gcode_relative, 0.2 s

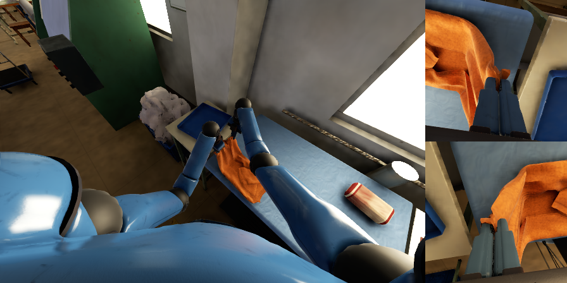R 636 -24 993, -11 7 -99, -57 -82 1, 6. L 522 61 993, 17 -12 -98, 57 82 0, 5. Base. Head 10 55. Camera 101 13 1682, 56 10 -82, 18 -98 0

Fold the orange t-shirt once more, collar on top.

T1 G91 G1 X-1.9 Y-3.3 Z-7.0 A0.0 B0.0 C0.0 S6.9
T2 G91 G1 X-2.0 Y-2.9 Z-7.5 A0.1 B-0.3 C0.0 S0.0
